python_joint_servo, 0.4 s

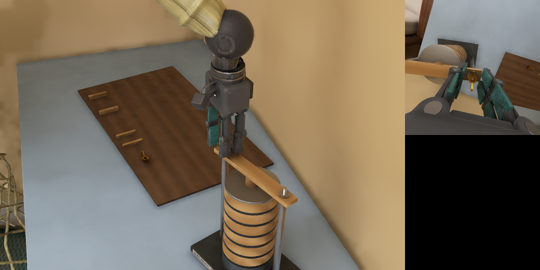R joints 143 6 -13 91 4 -52 139, 791 -396 294, -1 0 -100, -42 91 1, 34. Torso joints 603. Base. Camera 693 -1276 942, 5 81 -58, 100 -6 0
arm.servo_j([2.499, 0.108, -0.228, 1.588, 0.068, -0.913, 2.424])
arm.gripper.move(0.034)
torso.move(0.603)
base.move(0.000, 0.000, 0.000)

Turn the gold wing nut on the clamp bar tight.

arm.servo_j([2.520, 0.267, -0.059, 1.584, -0.221, -0.931, 1.821])
arm.gripper.move(0.048)
